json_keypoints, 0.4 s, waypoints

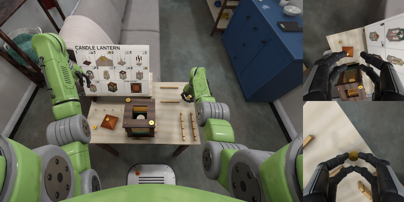R 590 -257 841, 0 0 -100, -61 -79 0, 19, tips 18 -17 146, 18 18 146, -18 7 143, -18 -6 143. L 496 347 1098, 0 0 -100, 96 -27 0, 32, tips 19 23 146, 18 -24 147, -18 -24 147, -18 24 146. Base. Camera 103 -1 1654, 50 0 -87, 0 -100 0
{"right": {"points": [590.8, -256.7, 960.7, 602.3, -241.6, 840.6, 578.5, -272.4, 840.8], "thumb": [18.4, -16.9, 146.4], "index": [18.4, 18.0, 146.1], "middle": [-18.4, 6.8, 142.6], "ring": [-18.4, -5.9, 142.7]}, "left": {"points": [496.8, 347.1, 1218.5, 521.3, 340.3, 1098.4, 471.4, 354.0, 1098.6], "thumb": [18.7, 23.4, 146.2], "index": [18.4, -24.3, 147.0], "middle": [-18.4, -23.9, 146.6], "ring": [-18.4, 23.7, 146.4]}, "base": [0.0, 0.0, 0.000]}

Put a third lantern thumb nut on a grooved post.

{"right": {"points": [541.0, -161.9, 1047.6, 543.6, -149.5, 927.7, 538.9, -173.7, 927.6], "thumb": [18.4, -5.3, 142.2], "index": [18.4, 2.0, 140.1], "middle": [-18.4, 2.6, 140.9], "ring": [-18.4, -1.8, 141.0]}, "left": {"points": [495.1, 348.1, 1218.8, 519.5, 341.2, 1098.7, 469.9, 354.9, 1098.9], "thumb": [18.7, 22.6, 146.2], "index": [18.4, -24.4, 147.0], "middle": [-18.4, -24.2, 146.7], "ring": [-18.4, 23.0, 146.2]}, "base": [0.1, 0.0, 0.000]}
